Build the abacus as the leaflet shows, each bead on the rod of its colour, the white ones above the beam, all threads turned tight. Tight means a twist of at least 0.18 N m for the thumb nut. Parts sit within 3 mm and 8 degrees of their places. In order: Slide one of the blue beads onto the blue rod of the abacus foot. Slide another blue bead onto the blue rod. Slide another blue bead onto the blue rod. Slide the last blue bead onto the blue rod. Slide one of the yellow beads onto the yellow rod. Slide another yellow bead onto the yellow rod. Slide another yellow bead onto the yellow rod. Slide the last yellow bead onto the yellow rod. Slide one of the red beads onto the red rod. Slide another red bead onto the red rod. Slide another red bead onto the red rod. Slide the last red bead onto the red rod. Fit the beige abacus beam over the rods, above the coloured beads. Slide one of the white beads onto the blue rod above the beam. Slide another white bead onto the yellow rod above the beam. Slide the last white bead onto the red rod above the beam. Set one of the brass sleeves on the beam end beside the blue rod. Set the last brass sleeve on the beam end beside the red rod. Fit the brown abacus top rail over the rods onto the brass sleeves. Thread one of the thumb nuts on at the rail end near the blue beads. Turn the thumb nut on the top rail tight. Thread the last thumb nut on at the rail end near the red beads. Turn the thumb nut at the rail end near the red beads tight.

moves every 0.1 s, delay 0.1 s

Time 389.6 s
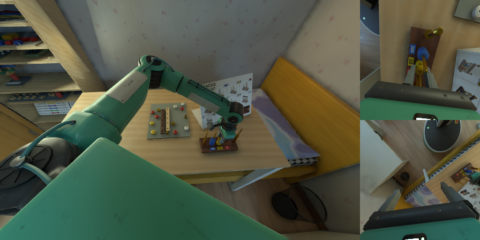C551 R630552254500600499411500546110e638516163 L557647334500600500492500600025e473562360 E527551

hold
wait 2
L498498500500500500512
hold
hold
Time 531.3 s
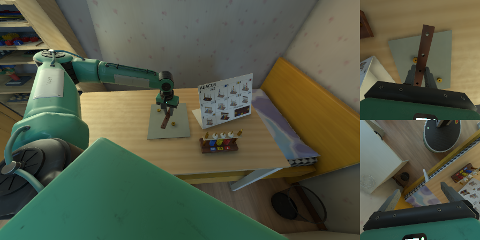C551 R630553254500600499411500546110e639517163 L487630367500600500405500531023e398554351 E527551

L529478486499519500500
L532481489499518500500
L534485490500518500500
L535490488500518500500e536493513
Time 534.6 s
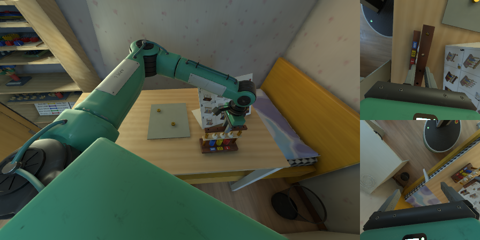C551 R630553254500600499411500546110e639516163 L557622334500600500492500600023e471549361 E527551

L499504499
L499504499
L498505499
L498505499
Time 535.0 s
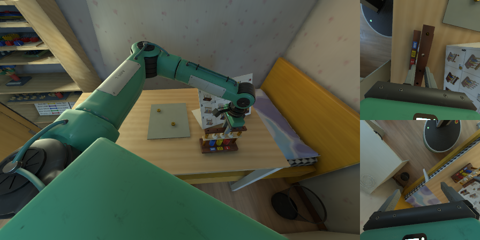C551 R630553254500600499411500546110e639516163 L558624334500600500492500600023e471551361 E527551

L498504499
L499504500
L499504500
L499504500
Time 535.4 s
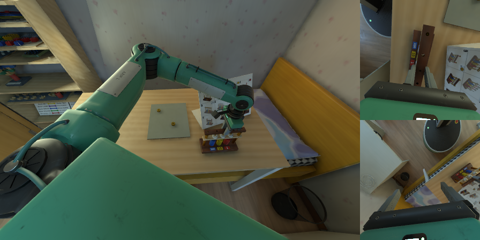C551 R630553254500600499411500546110e639516163 L558627334500600500492500600023e471552361 E527551

L499504499
L498505499
L498504499
L499503500
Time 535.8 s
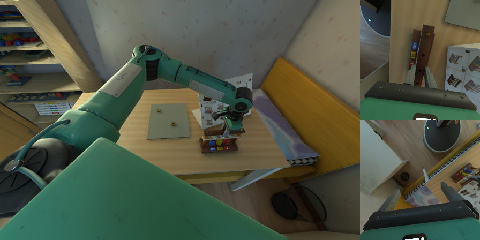C551 R630553254500600499411500546110e639516163 L557629334500600500492500600023e471553361 E527551

L499502500
hold
hold
L498500499500500500511
hold
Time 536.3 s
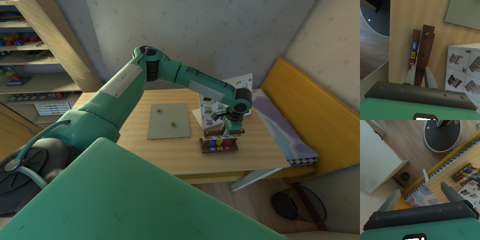C551 R630553254500600499411500546110e639516163 L558630334500600500492500600023e471554361 E527551

hold
hold
L499494500
L498486500
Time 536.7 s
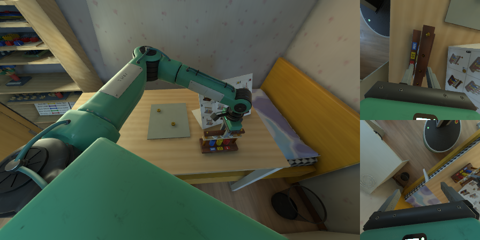C551 R630553254500600499411500546110e639516163 L557630334499600500492500600034e471554361 E527551

L491478504
L478473511e476483504
L466477518500499500500e464484505
L456490523500498500500e455493505
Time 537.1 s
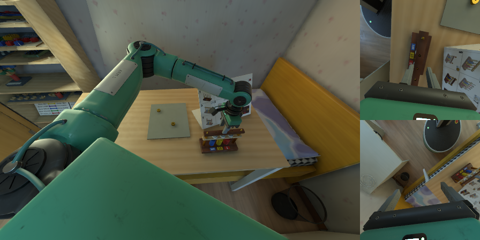C551 R630553254500600499411500546110e638516163 L553622336500600500492500600034e466549362 E527551

L452501526500497500500
L452506527500496500500
L452511526500496500500
L453515525500496500500e455506496
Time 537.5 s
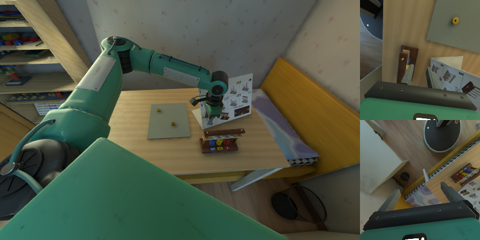C551 R630553254500600499411500546110e639516163 L534620347500600500488500599034e444548363 E527551

L454519524500496500500
L456522523500496500500
L458527522500496500500
L460531521500496501500
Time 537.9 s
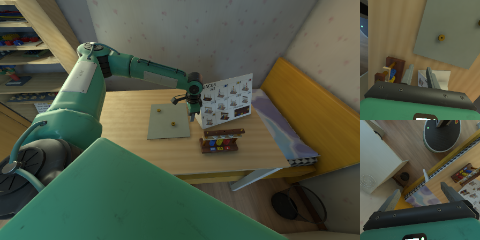C551 R630553254500600499411500546110e639516163 L515629359501600500482500598034e424552361 E527551

L463533520500497501500e475512492
L466533518500497500500e479511492
L472530515
L477526511501499500500
